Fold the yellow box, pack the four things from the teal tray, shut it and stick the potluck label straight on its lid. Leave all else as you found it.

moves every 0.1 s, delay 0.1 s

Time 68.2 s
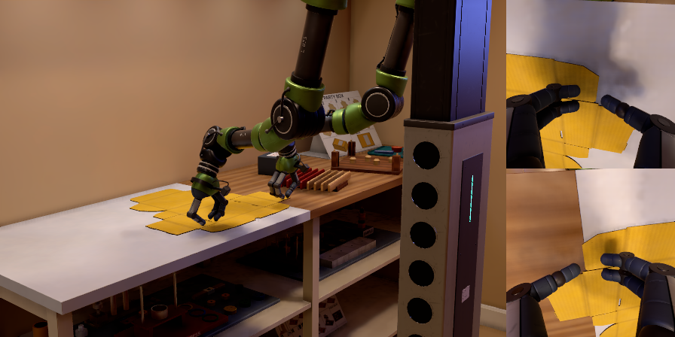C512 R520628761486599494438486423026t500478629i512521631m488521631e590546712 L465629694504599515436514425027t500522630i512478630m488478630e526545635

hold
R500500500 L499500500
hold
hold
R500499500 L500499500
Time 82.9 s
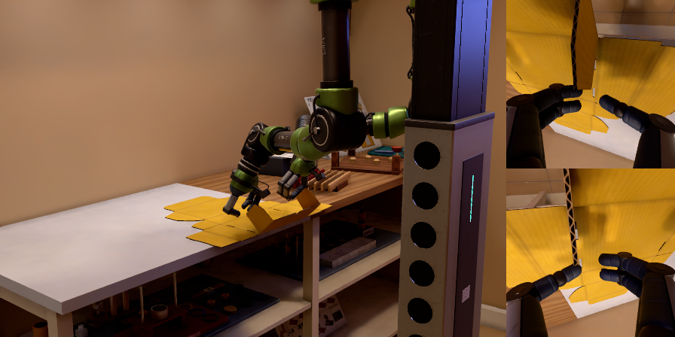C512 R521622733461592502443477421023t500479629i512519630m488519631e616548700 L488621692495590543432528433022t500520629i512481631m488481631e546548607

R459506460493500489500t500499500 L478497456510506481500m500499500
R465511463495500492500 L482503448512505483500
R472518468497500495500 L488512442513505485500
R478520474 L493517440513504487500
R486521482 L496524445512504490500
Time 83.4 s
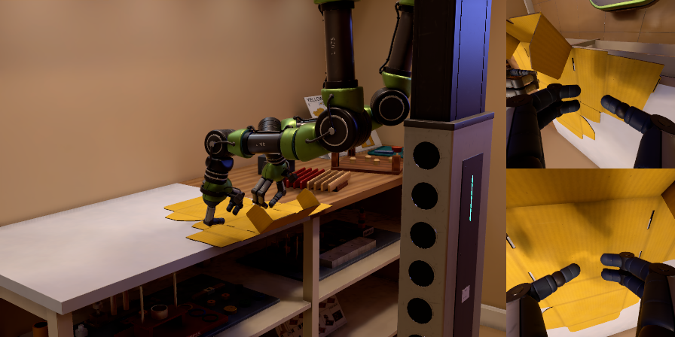C512 R505625718476597494440480423026t500478629i512521630m488521631e592547703 L479620673523580555438556444026t500522629i512479631m488479631e551548610

R492519490 L497528455510503492500
R497515496 L497532473
R500511499 L498532491502501498500
R501506500 L503525507
L507514517
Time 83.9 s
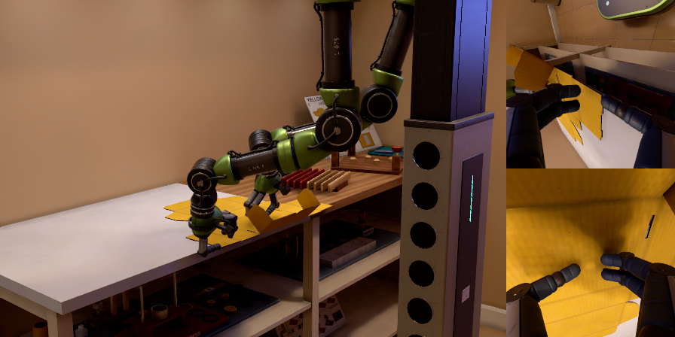C512 R501633713477597493439480423026t500478629i512521630m488521631e584545702 L478632657534569564444570455026t500522629i512479631m488479631e547548614

L510505519
Rt500498502 L509500516
Rt500497503 L506493510
L502485505
L500475504499500499500
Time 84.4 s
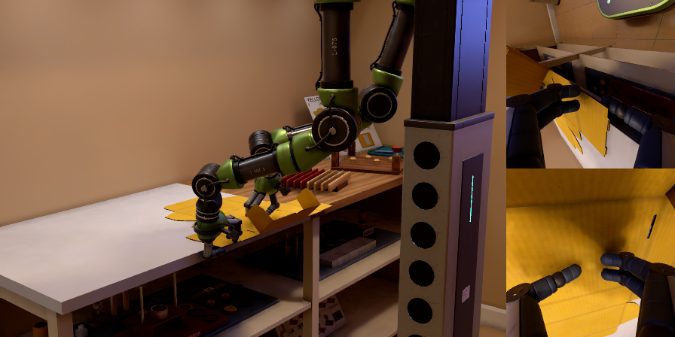C512 R501633713477597493439480423025t500479628i512521630m488521631e584545702 L481635663534569563443569455026t500522629i512479631m488479631e547548614

Rt500496504 L498468506498500498500
L497465509498500497500
L497464512499500497500
Rt500496504 L497465516499500497500
L497466520499500497500
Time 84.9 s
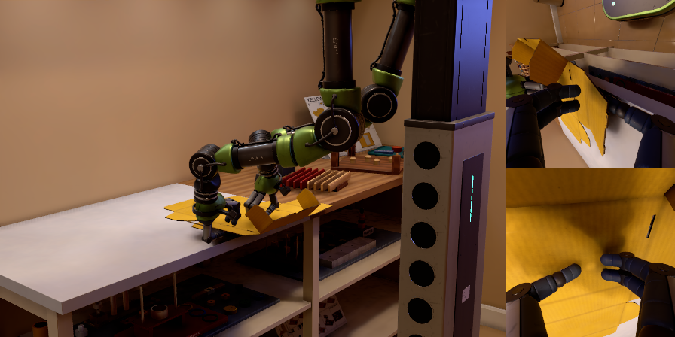C512 R501633713477597493439480423025t500479629i512521630m488521631e584545702 L480623666536570562445569453027t500523629i512479631m488479631e548548613

Rt500495504 L499469523500500497500
L501471526501501497500t500499500
L504473527
L506475528501501498500
Rt500494504 L506479525
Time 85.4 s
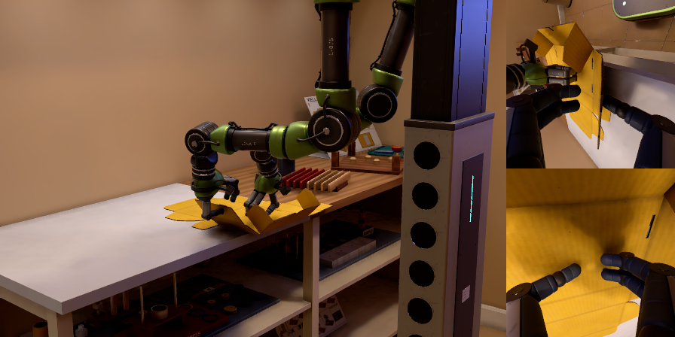C512 R501633713477597494439480423025t500479629i512521630m488521631e584545702 L480610676539569562448571453027t500523630i512479631m488479631e545548614

L504484520
L496493512t500499500
L487504505499500499500
L475514501498500499500
R501503501t500494503 L467520500496500500500
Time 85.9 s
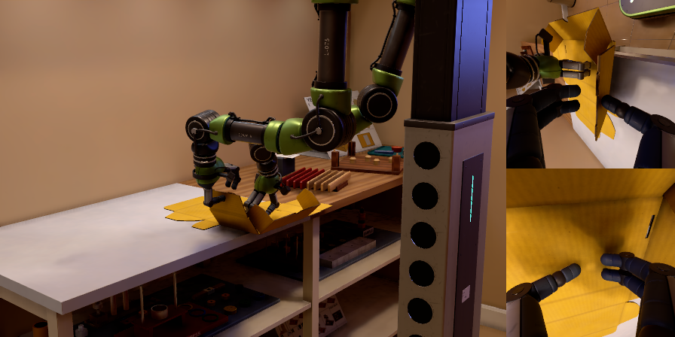C512 R501633713477597494439480423025t500479629i512521630m488521631e584545702 L479605683540568562449572454026t500522630i512479631m488479631e541549615

R501495504t500493503 L463524501495499501500
R501485511 L463525504493499502500
R504478525499500500500 L464526508492499503500
R508475539500500499500t500501499 L465525511491499504500
R513480550500500497500t500505498 L466520517488499506500
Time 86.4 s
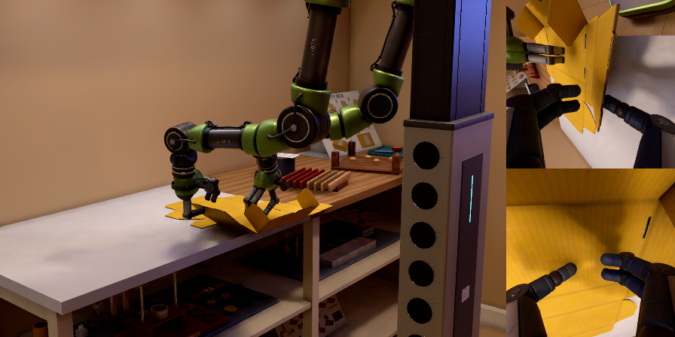C512 R501629716477597493440480423032t500472632i512521630m488521631e586545703 L464615684539573557449568448026t500522630i512479631m488479631e527547622

R515486555500501496500t500505497 L468515523485499508500
R515491557500501496500 L475511526483499510500
R514493558501501496500 L484510526483499512500
R515494558501500496500t500501500 L498510522484498514500
R515497557501500496500 L509510518484498515500
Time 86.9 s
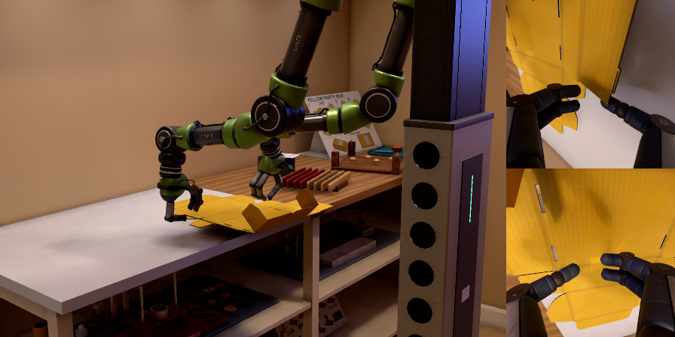C512 R506623739482598493438483424027t500477629i512521630m488521631e587546708 L451623693530586541443550435026t500522630i512479631m488479631e513542634

R516504556501500497500 L517510515485499516500
R514512553 L518510514485499515500
R513517545 L516509512487499513500
R509516535 L512507510490499511500
R506511521
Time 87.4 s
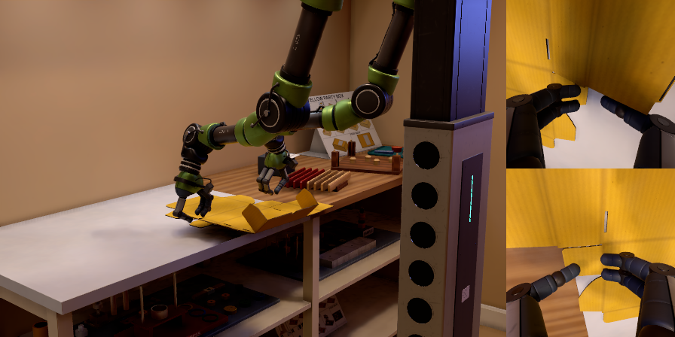C512 R512626762485599493437485423026t500478630i512521630m488521631e583544715 L455627699510597520437522426026t500522630i512479631m488479631e517542641

L504502502
hold
hold
hold
hold
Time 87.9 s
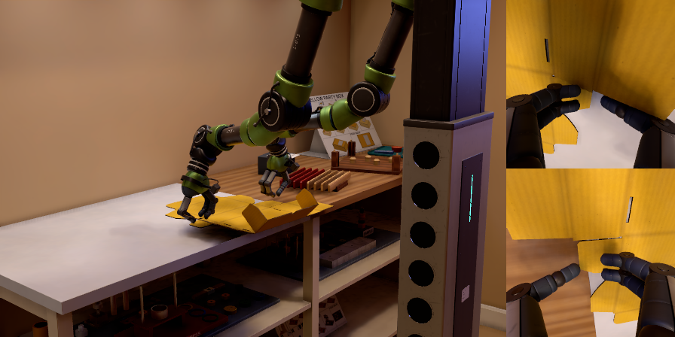C512 R513628768485599493437486423026t500478630i512521630m488521631e582543717 L457629701504599515436514424026t500522630i512479631m488479631e518542643

R502500500500502500500 L499499504500502500500
R504500502500503500500 L497499508500503500500
R506500502500504500500 L496499511500504500500
R506500502500504500500 L496500511500504500500
R504505500 L498505508
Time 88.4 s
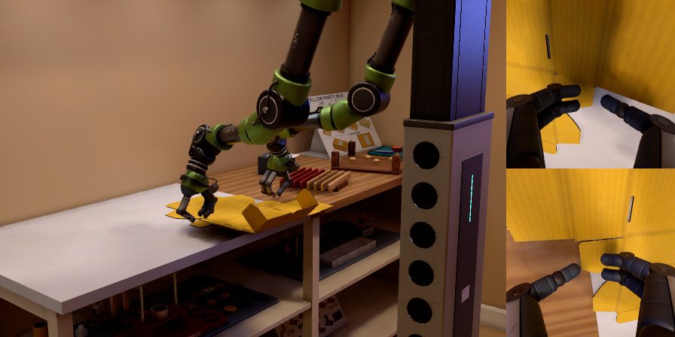C512 R514629768485599494435486425026t500478630i512521630m488521631e582543718 L456629703505599515434514426026t500522630i512479631m488479631e517541645

R502510499 L500511504500502501500
R500515498 L501515502
R499515497 L502515502
R497511497 L503510502500500500500
R497505496 L504505502
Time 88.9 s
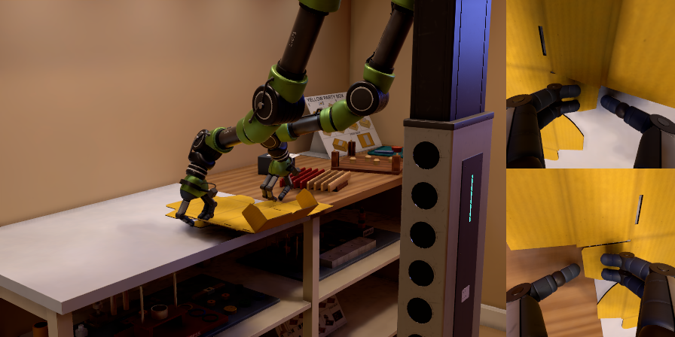C512 R514633768485599494433486427026t500478630i512521630m488521631e580542718 L456633705504599515432514428026t500522630i512479631m488479631e514538649

R497503495 L505503502t500501500
R497502494t500499501 L506502503
R496502494 L506502504t500502501
R496501494 L506501504
R497497495t500499501 L505497504t500502502
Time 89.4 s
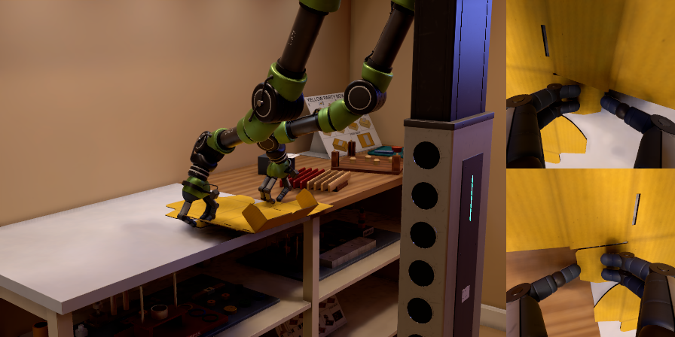C512 R513634767485599495433486427026t500478629i512521630m488521631e579542719 L457634707504599514432513428026t500522628i512479631m488479631e514537651

R497493495 L505492503501500500500
R497487495500500501500t500500501 L505487503
R496482494t500502500 L506482504502500500500t500498500
R495477492498500503500 L508477506504500498500t500496499
R492474489496500506500t500505499 L510474508506501496500t500494499
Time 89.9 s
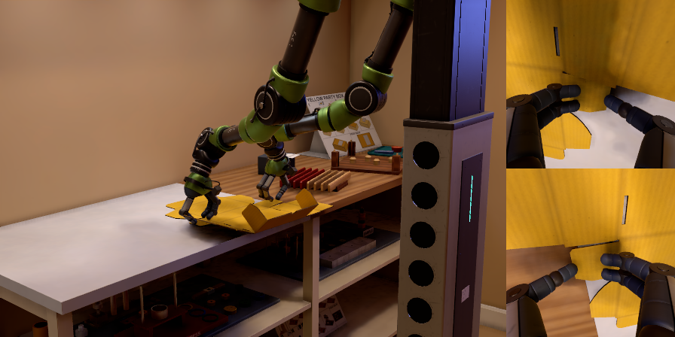C512 R511631765485599495433486427030t500474631i512521630m488521631e580542717 L458631708504599515432514428031t500527631i512479631m488479631e516539649

R489472486492499510500t500507498 L514473511510501493500t500492498
R485473482489498513500t500510497 L517473515513502489500t500490497
R481477479486498515500t500512496 L521477520516502487500t500488496
R478483475485498516500t500514495 L524483523517502485500t500486495
R476494473484498516500t500512497 L526494525517502485500t500488496
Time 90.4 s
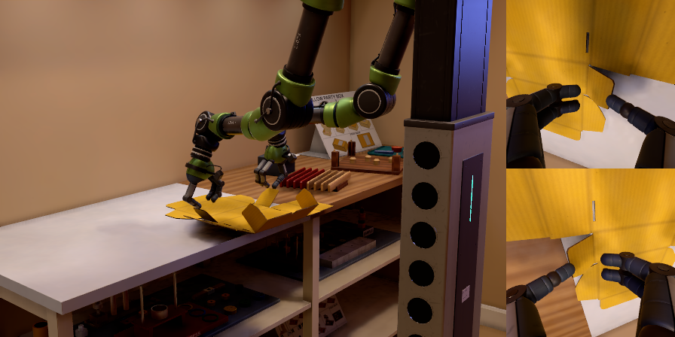C512 R507618761473595485437471428032t500472630i512521630m488521631e585544715 L463618713513595528433529432031t500527630i512479631m488479631e519541643

R476502473485498515500t500505500 L526502525516502486500
R479510475488498513500 L524510522514502488500t500501502
R482517477491498511500t500495504 L522517519512502491500t500504504
R486525481494499509500t500493505 L518525515509501494500t500507505
R488527485496499507500t500493504 L515527513507501497500t500507504
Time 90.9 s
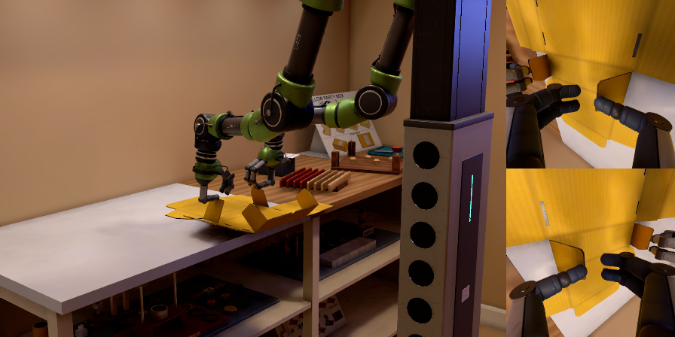C512 R497619750456584467447446434018t500486626i512521630m488521631e586545715 L473619724530583546438554443018t500515626i512479631m488479631e520542642

R492525489497500505500t500494503 L511525509505500498500t500506503
R495519493498500504500t500494502 L507520505504500498500t500506502
R499508497499500500500 L502508501500500499500
R503496502501500495500 L498496497495500501500
R506487506503501488500t500498500 L494487493488499502500t500502501
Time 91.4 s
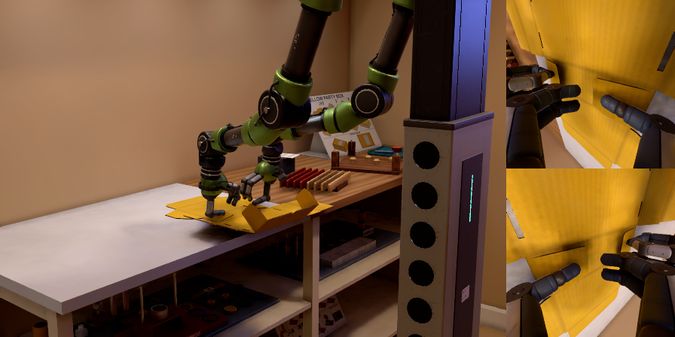C512 R493628745451579463452440437027t500477631i512521630m488521631e584544716 L477628728534579552440560447026t500522630i512479631m488479631e518541645

R509484510503501484500 L491484490484499502500t500502500
R511486512503501482500t500499499 L489485489482499502500t500501500
R512489514503500481500 L487488488481500502500
R513492515502499481500t500500499 L486493486480501501500
R514495515502499481500t500504499i500497500m500498500 L485495485481501501500t500496499i500502500m500503500
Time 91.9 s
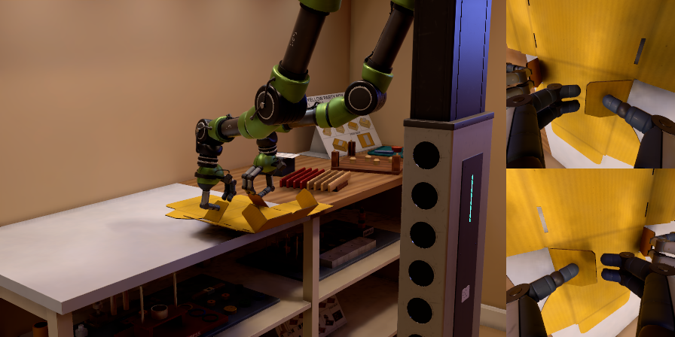C512 R497623750468589467440454435028t500476630i512521630m488521631e578541718 L473623724531589534439546435028t500524630i512479631m488479631e515538650

R512498512501499486500t500504498i500498499m500497499 L488497487486501501500t500496498i500503499m500503499
R508499508502500491500t500505498i500497499m500497499 L492499491491500501500t500494497i500504499m500504499
R505500505502500495500t500503500i500497500m500497500 L496500495495500501500t500497500i500503500m500503500
R503500503502500497500t500503501i500496501m500496501 L497500496497500501500t500497499i500502499m500502499
R502500503501499497500t500503502i500496501m500496501 L497500497497501501500t500492496i500506497m500506497
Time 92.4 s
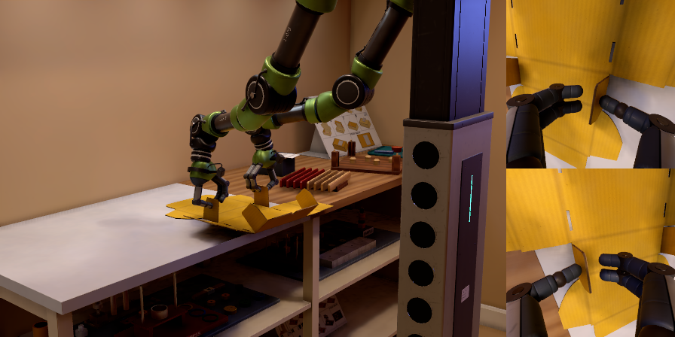C512 R502623755486594469433468434021t500480628i512518630m488518630e571538722 L468623719530594516439532428020t500519628i512482630m488482630e510533657

R502500504501499497500t500504501i500496500m500495500 L497500498497501502500t500496501i500504501m500504501
R502500504501499497500t500505500i500495500m500495500 L496500498i500503501
R503500504502500498500t500505500i500495500m500495500 L497500497497500502500t500499503i500503502m500503502
R503500503502500498500t500505500i500495500m500495500 L497500497t500496501i500504500m500505500
R503500503502500498500t500505500i500495500m500495500 L497500497497500501500t500495500i500505500m500505500
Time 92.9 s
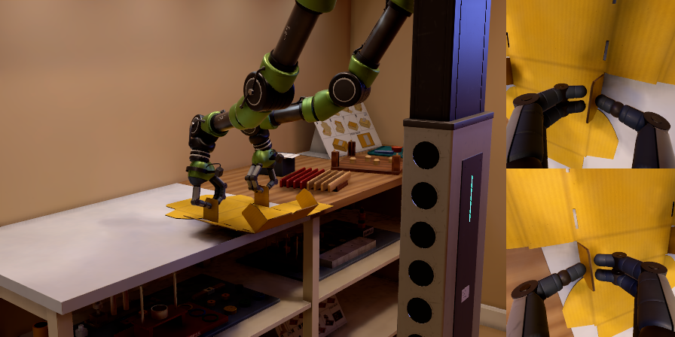C512 R502623757490595470432472432009t500486629i512512631m488512631e569536723 L466623718529595512437528427011t500515629i512487630m488487631e509531659

Rt500505500i500495500m500495500 Lt500495500i500505500m500505500
Rt500505500i500495500m500495500 Lt500495500i500505500m500505500
Rt500504497i500497498m500497498 Lt500499500i500505500m500502500
Rt500511491i500492494m500492494 Lt500494496i500504498m500505497
Rt500516486i500488491m500487491 Lt500488490i500508494m500509493
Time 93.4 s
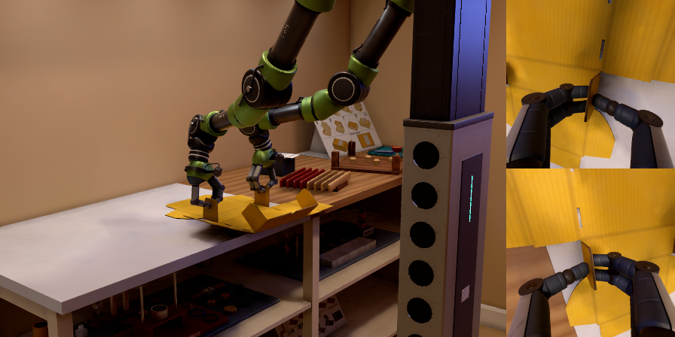C512 R503623758492596472431474432000t500491630i512507631m488507631e568536723 L465623717528596510437526427000t500510630i512493631m488492631e508530661

Rt500516487m500487491 Lt500482485i500512490m500513490
Ri500488493m500487492 Lt500484487i500512492m500512492
Rt500515489 Lm500513493
Rt500515490 L501498499501500501500t500485490
R502498498502500503500 L503498498503500503500
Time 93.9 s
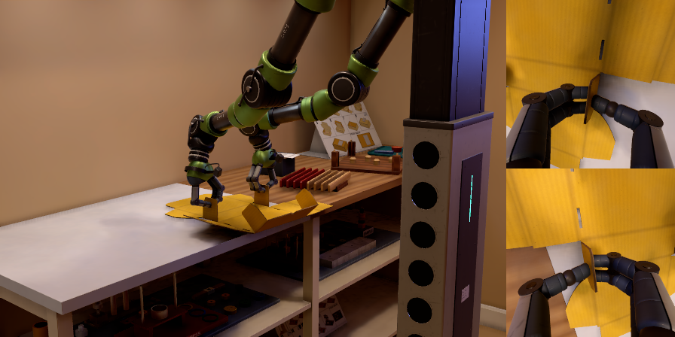C512 R503623758492596472432474432000t500493627i512507629m488506630e568536723 L465624717528596510437526427000t500508627i512494629m488494629e508530661

R503498496505500506500 L504498496506500505500
R505496493509499511500 L507497493510499509500
R507495491513499515500 L508495491513499512500
R509494490515498518500 L510495489515499514500
R509495490516498518500 L511495488515499515500
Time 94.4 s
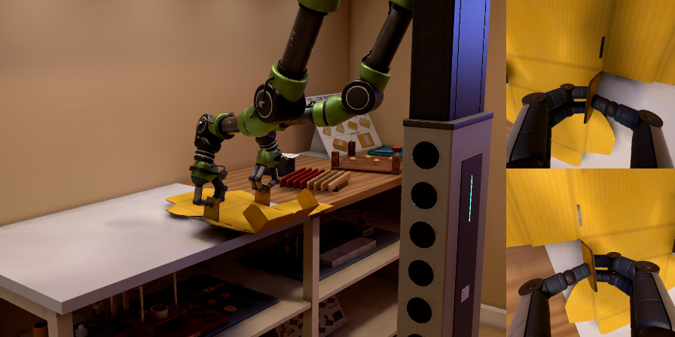C512 R504622756480596482436473428000t500493628i512507629m488506630e577541718 L467623716517596521435527429000t500508627i512494629m488494630e516538651

R509496490516498518500 L511496488515498516500
R509497490516498518500 L511497489515498516500
R510499489514498517500 L511498489515498517500
R512501487512498515500 L512499488515498516500
R514504486508498510500t500514490m500487490 L514501487512498513500
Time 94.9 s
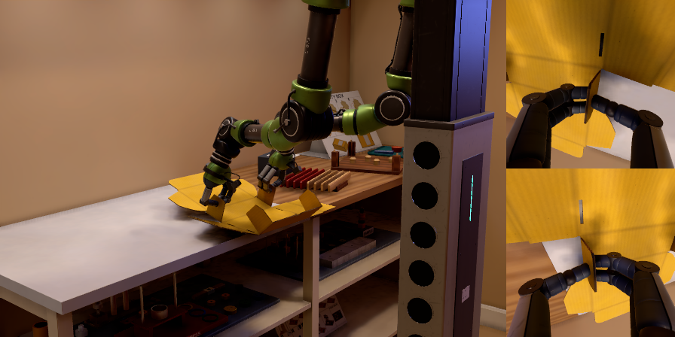C512 R507621753456590502444474421000t500493628i512507629m488506630e598548706 L471621712495591541430526433000t500508628i512494629m488494630e531547632

R516508485 L514503486m500513491
R515512486499499499500 L514506487
R513516488496499495500 L513509488500499500500
R513522489492499491500 L513513489497500496500
R513528490490500488500t500514490i500487493m500487493 L513518489494500493500
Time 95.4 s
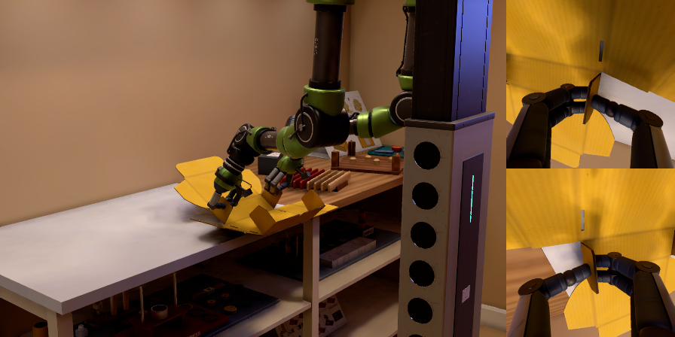C512 R512622748453588504447475419000t500494626i512507629m488507628e608548702 L476622707486587548429525434000t500507627i512494629m488493629e538548620

R510531492490500489500 L512523489492500490500
R507530494492500490500t500511495 L510527491491500489500
R502525497 L506527494491500489500
R499520499497499496500t500508500 L503526498493500491500
L500521501495500494500t500490496
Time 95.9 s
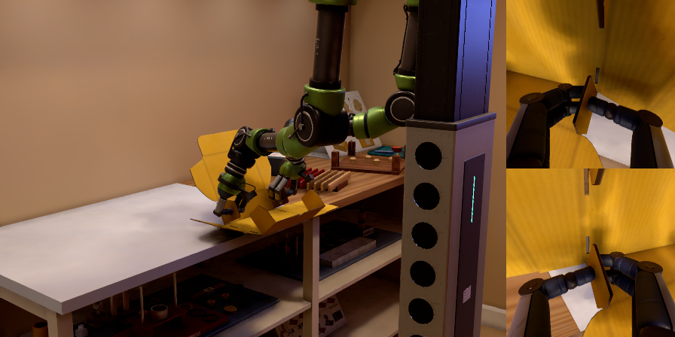C512 R517628745463593495443473422000t500497620i512510631m488509630e603548704 L481627702496592539433526431000t500504622i512491631m488491630e537548622

hold
R498505501t500510496i500484489 Li500516489
L501506500
hold
hold
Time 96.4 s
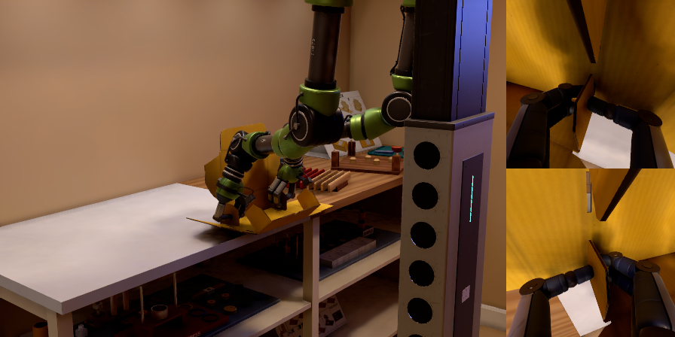C512 R515631745464593494444473422000t500496623i512509633m488509630e602548705 L480630703498593537434527430000t500504622i512490632m488491630e535548625

Rt500506497i500491494m500491496
Rt500501500i500499500m500499500
Rt500499500i500501500m500501500
Rt500497500i500502499m500502500
hold
Ri500501499
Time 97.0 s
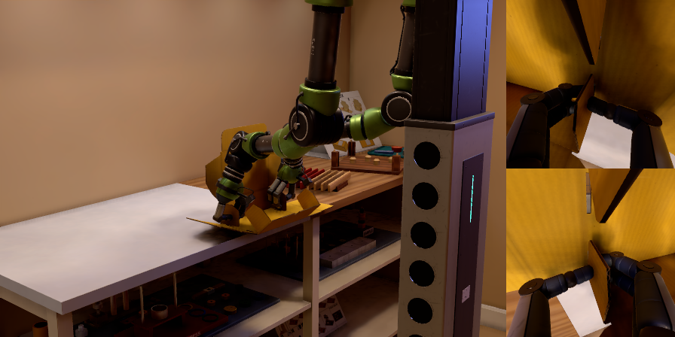C512 R515631745464593494444473422000t500495623i512511634m488511631e602548705 L480630703498593537434527430000t500504622i512490632m488491630e535548625

Rt500497501i500503500m500503500
Rm500502500
Ri500504500
Rt500497504i500502499m500501500
R500497500t500494504i500501498m500502500
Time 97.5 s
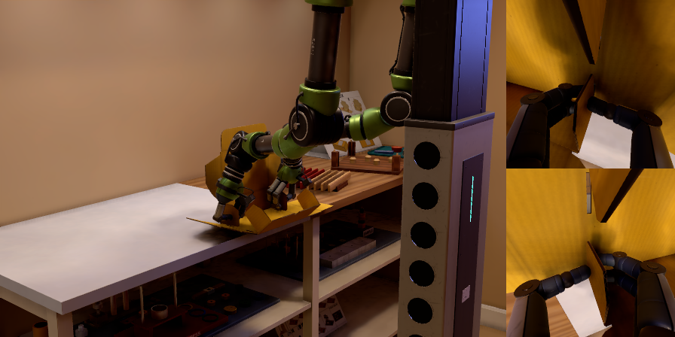C512 R515632745464593494444473422005t500491624i512514633m488513630e602548705 L480630703498593537434527430000t500504622i512490632m488491630e535548624

R500490500501501499500t500494504
R500480500502502497500t500494503i500502499m500503500 Lt500490496i500516488m500515493
R500469499503502496500t500496502
R500463499504503495500t500495501i500503499m500504500
R500459499504503495500i500502500
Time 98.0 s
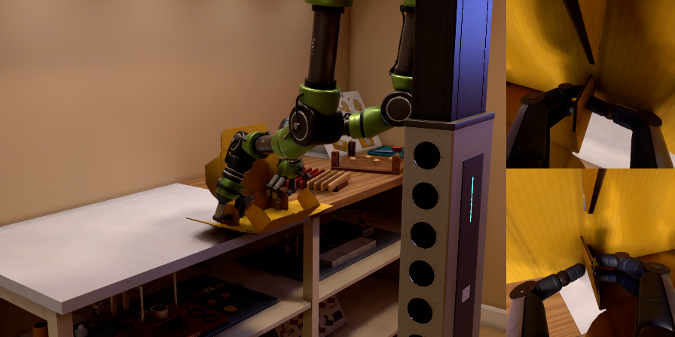C512 R515626745467594496442476422015t500484629i512516631m488516631e602548705 L480630703498593537434527430000t500504622i512490632m488491630e535548624

R508463497506503494500t500496500i500503500m500503500
R523472490508503493500i500502500
R538481483510504491500t500498500i500502500m500502500
R547486479512504490500
R548489479512504490500t500499500i500502500m500502500
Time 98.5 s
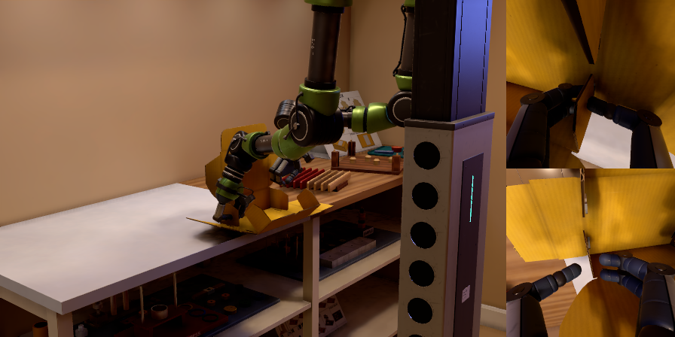C512 R522612743476597507436489424023t500479629i512519631m488519631e607549702 L480630703498593537434527430000t500503622i512490632m488491630e535548624

R546493479512503490500t500499500
R538499482510503491500
R525508487508503491500
R511513494505502493500
R499512502
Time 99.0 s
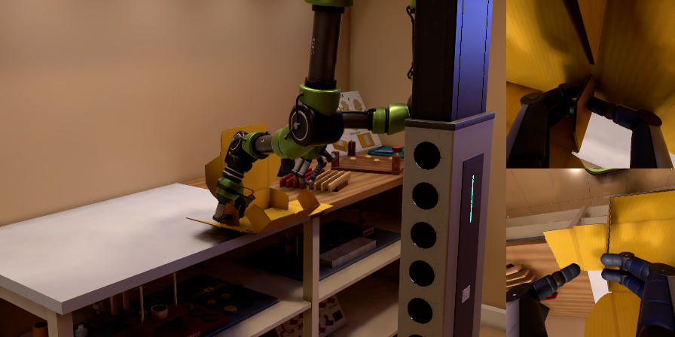C512 R540610735489597524433511427026t500478629i512521631m488521631e619548701 L480630703498593537434527430000t500503622i512490632m488491630e535548625

R492509508
R488507511
R487508512499500500500
R487510512499500501500
R487511512i500505504
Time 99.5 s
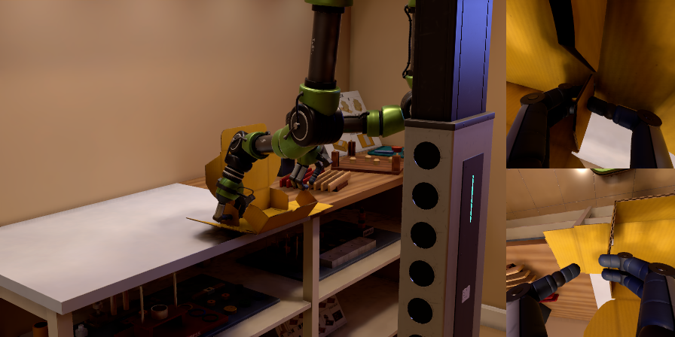C512 R537613738493596526432514428025t500478629i512518628m488521631e613548701 L480630703498593537434527430000t500503622i512490632m488491630e535548625

R488512511499499501500
R489513511499499502500i500507505
R490514510499499502500i500508506
R492515508498500500500i500509506
R493512506494499497500i500508505
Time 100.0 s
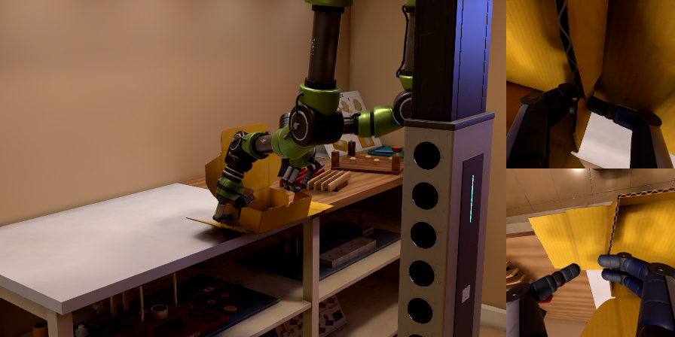C512 R532617742491597524432511427025t500478629i512519629m488521631e608549702 L480630703498593537434527430000t500503622i512491632m488491631e535548625

R496510504491499493500
R499507502490499491500
R500505501492500492500
R500504500495500495500i500502502
Rm500502502
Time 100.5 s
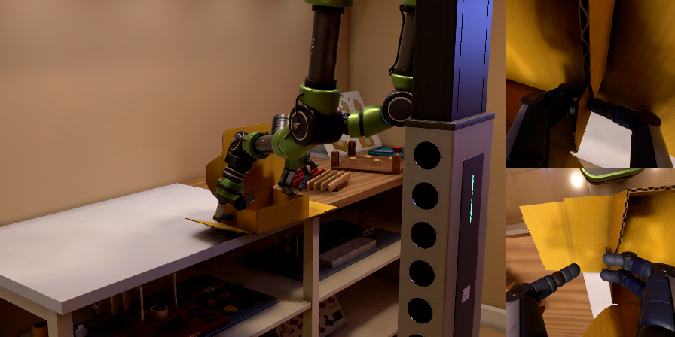C512 R530620744498599513434508426027t500478629i512524632m488519629e601548704 L480630703499593537433527430000t500503623i512491632m488491631e535548625

Ri500501501m500503503
Ri500500501m500504503
Ri500500501m500504504
Ri500499500m500505504 Lt500492496i500513491m500512494
Lt500497499i500505497m500505498
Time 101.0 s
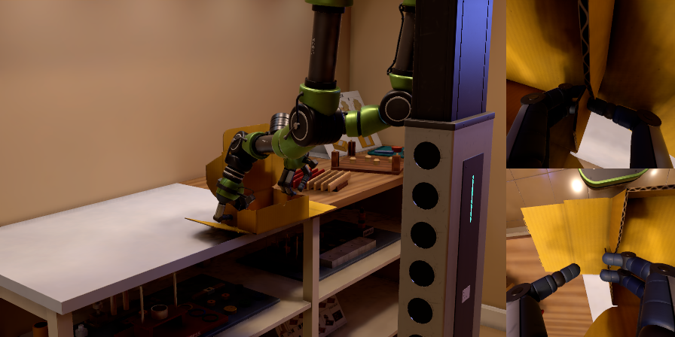C512 R530620744500599511434508425026t500478629i512523632m488519629e600548704 L480630703499593537433527430000t500503623i512491632m488491631e535548625

Ri500500499m500505504 Lt500501500i500499500m500500501
Rm500506504 Lt500502500i500498500m500499500
Lt500503501i500498500m500498500
Ri500501501 Li500499499m500499499
Rm500506504 Lt500503500i500497499m500497499
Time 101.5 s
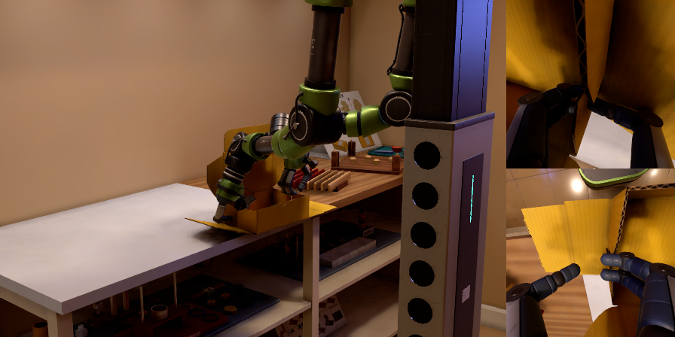C512 R530620744500599511434508425026t500478629i512521630m488520630e600548704 L480631703499593536433527430000t500505623i512488633m488489631e535548625

Lt500503500
Li500497500m500498500
Lt500504503i500498499
L501498500t500506505i500498499m500498500
L501488499499501500500t500506505i500499499
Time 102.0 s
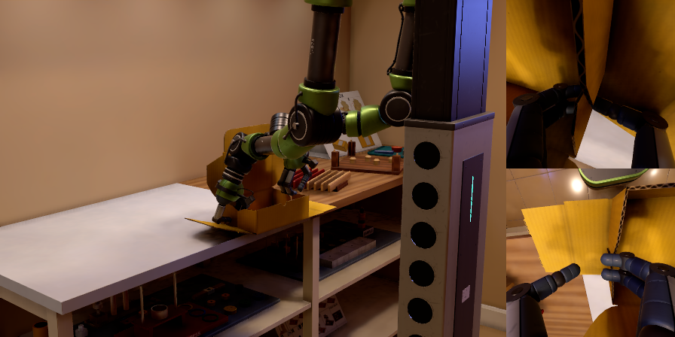C512 R530620744500599511434508425026t500478629i512521631m488521631e600548704 L480632703500593536434527430007t500510624i512485632m488486631e535548625

L502475499498502500500t500507504i500497500m500496500
L502457498497503500500t500506502
L502445496497504499500t500505501m500497500
L501451479500505496500t500504500i500498499m500497500
L499465459505505492500t500503500i500497499m500497500
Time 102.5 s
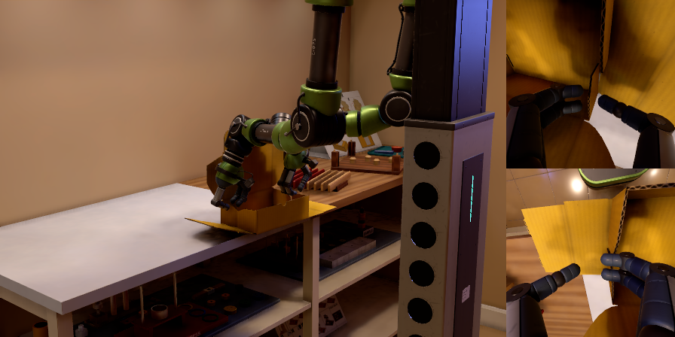C512 R530620744500599511434508425026t500478629i512521631m488521631e600548704 L481617702501594533431525432020t500519629i512482631m488482631e536548623

L497482440509505489500
L495492432512504488500t500502501m500498500
L494501430514504487500
L493509431515504487500t500501500i500499500
Rm500505503 L492519436516504486500
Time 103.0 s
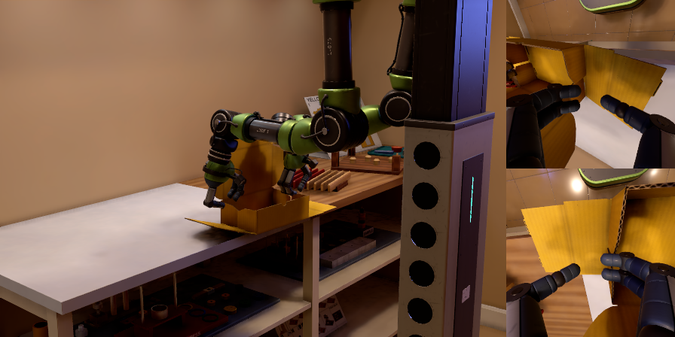C512 R530620744500599511434508425026t500478629i512521630m488521631e600548704 L480611677519586546433546442025t500522630i512479630m488479631e547548610

L491529443516504486500
L491536456513504488500
L491539470510503491500
L496536488505502495500
Rm500504503 L500530503
